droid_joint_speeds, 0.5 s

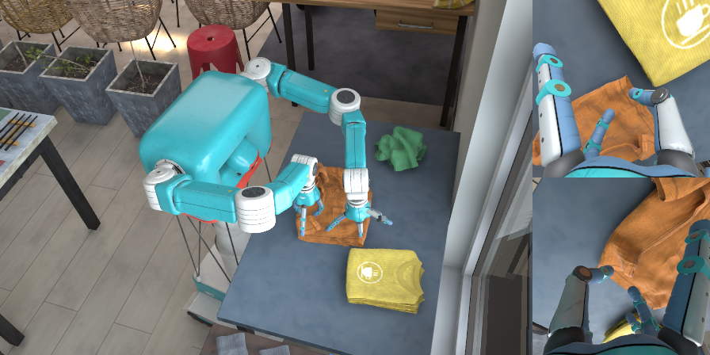R joints 104 27 -96 107 98 -65 83, 349 -10 89, 0 0 -100, 97 26 0, 32, tips 0 -23 123, 96 0 108, 0 23 123, -91 0 113. L joints 85 19 -75 70 -98 82 6, 517 8 73, 8 -3 -100, 48 -87 6, 32, tips 0 23 123, 95 0 110, 0 -23 123, -96 0 108. Torso joints 412. Base. Camera 839 -873 1369, -40 54 -74, 87 48 -12

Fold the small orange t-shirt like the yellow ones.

[0.01, 0.00, 0.00, 0.03, 0.00, 0.01, -0.29, 0.67, 0.000, -0.005, 0.000, 0.000, 0.000, 0.000, 0.000, 0.005, 0.000, 0.000, 0.000, 0.000, -0.05, -0.03, -0.01, -0.06, -0.02, -0.01, 0.40, 0.77, 0.000, 0.000, 0.001, -0.001, 0.000, 0.001, 0.000, -0.001, 0.001, -0.003, 0.000, -0.001, 0.002, 0.000, 0.000, 0.000]
